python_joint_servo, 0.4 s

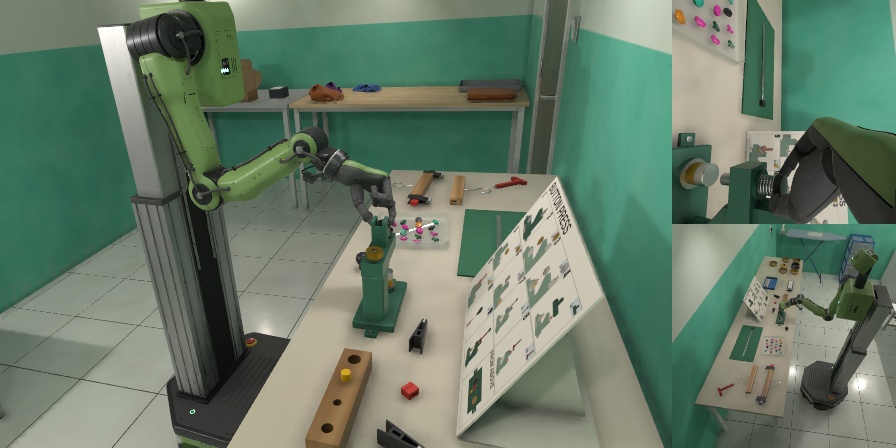R joints 9 1 111 -64 -58, 578 -200 178, 48 -53 -70, 74 67 0, 12, tips 14 28 124, 15 65 125, 7 45 62, -10 43 56. Torso joints 818. Base. Camera 832 -1058 574, -35 84 -41, 93 36 -6
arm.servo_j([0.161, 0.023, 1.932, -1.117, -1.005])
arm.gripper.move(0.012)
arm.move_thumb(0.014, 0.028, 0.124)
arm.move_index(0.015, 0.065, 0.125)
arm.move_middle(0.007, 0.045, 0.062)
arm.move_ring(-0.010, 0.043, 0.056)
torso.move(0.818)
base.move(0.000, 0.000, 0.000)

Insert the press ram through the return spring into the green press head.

arm.servo_j([0.162, 0.024, 1.932, -1.118, -1.004])
arm.gripper.move(0.021)
arm.move_thumb(0.014, 0.021, 0.124)
arm.move_index(0.015, 0.072, 0.125)
arm.move_middle(0.007, 0.044, 0.065)
arm.move_ring(-0.010, 0.042, 0.057)
